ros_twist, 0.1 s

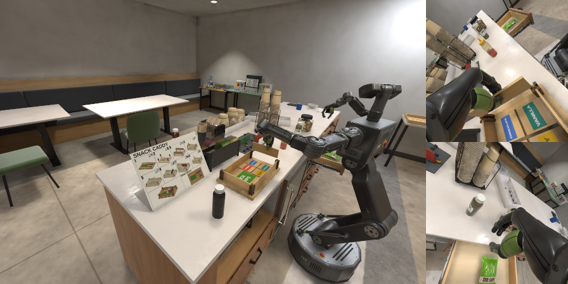R 414 -289 455, 0 -1 -100, 100 0 0, 21, tips 15 29 124, 24 65 125, 7 65 125, -10 41 66, -21 40 59. L 367 488 349, 4 -5 -100, -30 95 -6, 1, tips 14 -39 124, 23 -55 125, 7 -55 125, -10 -43 56, -22 -42 51. Base. Camera -343 1398 888, 76 -49 -43, -53 -85 4

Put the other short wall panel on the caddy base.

right_twist: {linear: {x: 0.000, y: 0.000, z: 0.000}, angular: {x: 0.00, y: 0.00, z: 0.00}}
right_gripper: {position: 0.021}
right_thumb: {thumb_x: 0.000, thumb_y: 0.000, thumb_z: 0.000}
right_index: {index_x: 0.000, index_y: 0.000, index_z: 0.000}
right_middle: {middle_x: 0.000, middle_y: 0.000, middle_z: 0.000}
right_ring: {ring_x: 0.000, ring_y: 0.000, ring_z: 0.000}
right_little: {little_x: 0.000, little_y: 0.000, little_z: 0.000}
left_twist: {linear: {x: 0.005, y: -0.003, z: -0.009}, angular: {x: 0.02, y: -0.03, z: 0.04}}
left_gripper: {position: 0.000}
left_thumb: {thumb_x: 0.000, thumb_y: 0.000, thumb_z: 0.000}
left_index: {index_x: 0.000, index_y: 0.000, index_z: 0.000}
left_middle: {middle_x: 0.000, middle_y: 0.000, middle_z: 0.000}
left_ring: {ring_x: 0.000, ring_y: 0.000, ring_z: 0.000}
left_little: {little_x: 0.000, little_y: 0.000, little_z: 0.000}
cmd_vel: {linear: {x: 0.000, y: 0.000}, angular: {z: 0.00}}
